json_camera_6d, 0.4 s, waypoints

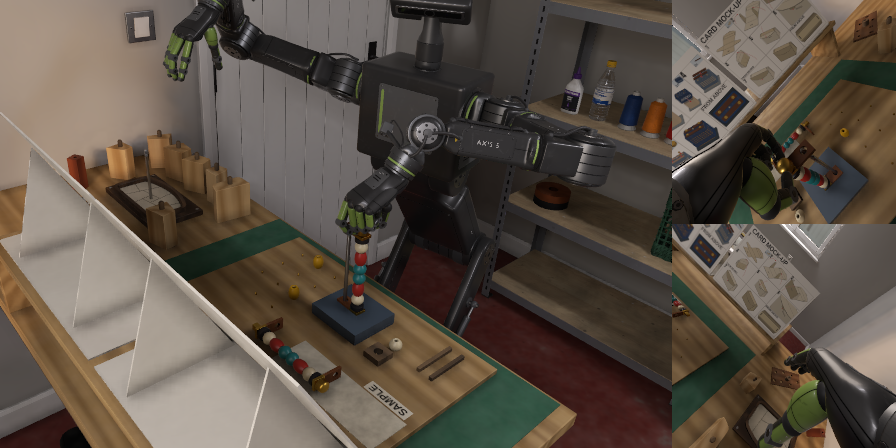R -309 -348 1405, -5 86 50, -61 37 -70, 96, tips 15 -12 123, 21 106 124, 4 106 125, -13 107 122, -28 104 102. L 51 21 1167, -4 87 49, 89 -19 41, 9, tips 19 -30 106, 18 -63 108, 7 -44 63, -10 -41 57, -22 -42 51. Base. Camera 817, 5 -87 -50
{"right": {"position": [-0.309, -0.348, 1.405], "rotation": [0.793, 0.336, -0.509, -0.608, 0.373, -0.701], "gripper": 0.096, "thumb": [0.015, -0.012, 0.123], "index": [0.021, 0.106, 0.124], "middle": [0.004, 0.106, 0.125], "ring": [-0.013, 0.107, 0.122], "little": [-0.028, 0.104, 0.102]}, "left": {"position": [0.051, 0.021, 1.167], "rotation": [-0.448, -0.454, 0.770, 0.893, -0.188, 0.409], "gripper": 0.009, "thumb": [0.019, -0.030, 0.106], "index": [0.018, -0.063, 0.108], "middle": [0.007, -0.044, 0.063], "ring": [-0.010, -0.041, 0.057], "little": [-0.022, -0.042, 0.051]}, "base": [0.000, 0.000, 0.000]}

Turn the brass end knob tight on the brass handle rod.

{"right": {"position": [-0.309, -0.348, 1.406], "rotation": [0.792, 0.337, -0.509, -0.608, 0.373, -0.700], "gripper": 0.096, "thumb": [0.015, -0.012, 0.123], "index": [0.021, 0.106, 0.124], "middle": [0.004, 0.106, 0.125], "ring": [-0.013, 0.107, 0.122], "little": [-0.028, 0.104, 0.102]}, "left": {"position": [0.049, 0.021, 1.168], "rotation": [0.098, -0.483, 0.870, 0.994, 0.087, -0.063], "gripper": 0.000, "thumb": [0.019, -0.038, 0.103], "index": [0.020, -0.053, 0.103], "middle": [0.007, -0.045, 0.063], "ring": [-0.011, -0.042, 0.057], "little": [-0.021, -0.041, 0.052]}, "base": [0.000, 0.000, 0.000]}
